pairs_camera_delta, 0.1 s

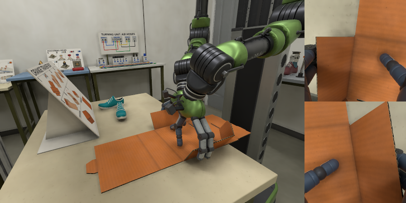R 61 91 611, -43 85 29, -34 -45 82, 46, tips 0 -33 130, 12 31 130, -12 30 131. L 109 130 438, 1 100 6, -43 -6 90, 85, tips 0 50 145, 12 -52 147, -12 -53 147. Base. Camera 1086, -5 -94 -34

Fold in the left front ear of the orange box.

R: position x=+21 y=-14 z=+14 rotation rx=-4.6 ry=-1.6 rz=-5.0 grip=+7 thumb thumb_x=+0 thumb_y=-7 thumb_z=+2 index index_x=+0 index_y=+0 index_z=+0 middle middle_x=+0 middle_y=+0 middle_z=-1 | L: position x=+0 y=+7 z=+2 rotation rx=-1.3 ry=+0.0 rz=-0.5 grip=+2 thumb thumb_x=+0 thumb_y=+3 thumb_z=+0 index index_x=+0 index_y=+1 index_z=+0 middle middle_x=+0 middle_y=+2 middle_z=+0 | base forward=+0 left=+0 turn_left=+0.0
